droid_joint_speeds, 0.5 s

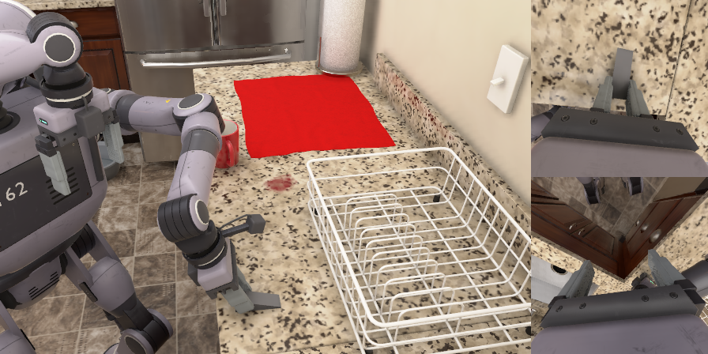R joints 147 3 -106 73 -32 98 -114, 341 7 245, 0 0 -100, 0 100 0, 94. L joints 104 6 -101 64 -96 92 99, 575 89 22, 29 27 -92, 68 -74 -1, 26. Torso joints 282. Camera 931 -332 678, -48 65 -59, 81 58 0

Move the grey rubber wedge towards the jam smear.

[0.00, 0.00, 0.00, 0.00, 0.00, 0.00, 0.00, 0.00, 0.20, 0.23, 0.11, 0.22, 0.10, 0.12, -0.20, 1.00, 0.000]
